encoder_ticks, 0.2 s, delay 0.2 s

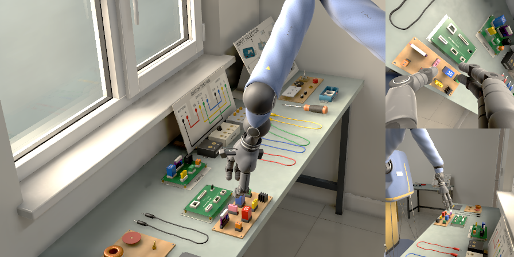R joints 121 24 -128 128 -67 -11 -118, 672 -144 111, 34 -16 -92, 53 -78 34, 45, tips 0 -38 177, 15 29 179, -15 29 179. Torso joints 592. Camera 14 1255 1110, 44 -77 -46, -88 -47 -6
3426,2316,591,3506,1291,1927,700,45,0,-38,177,15,29,179,-15,29,179,592

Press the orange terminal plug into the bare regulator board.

3416,2320,616,3492,1319,2003,581,20,0,-22,175,15,15,177,-15,15,177,592
